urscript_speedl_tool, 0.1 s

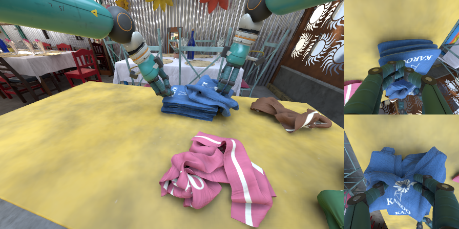R 186 167 419, -17 98 9, -26 4 -97, 51, tips 0 -35 145, 12 33 147, -12 33 147. L -12 179 407, 49 84 25, 16 -36 92, 0, tips 0 1 143, 12 -1 145, -12 -3 145. Base. Head 0 35. Camera 1058, 0 57 82, 100 0 0

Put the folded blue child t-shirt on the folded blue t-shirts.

speedl(in_tool([0.057, -0.002, -0.009, -0.03, 0.03, 0.00]), a=5) # right
rq_move(152) # right
set_thumb([0.000, 0.000, 0.000]) # right
set_index([0.000, 0.000, 0.000]) # right
set_middle([0.000, 0.000, 0.000]) # right
speedl(in_tool([0.000, 0.000, 0.000, 0.00, 0.00, 0.00]), a=5) # left
rq_move(254) # left
set_thumb([0.000, 0.034, 0.016]) # left
set_index([0.000, -0.022, 0.015]) # left
set_middle([0.000, -0.029, 0.016]) # left
set_base([0.000, 0.000, 0.00])
set_head([0.00, 0.00])
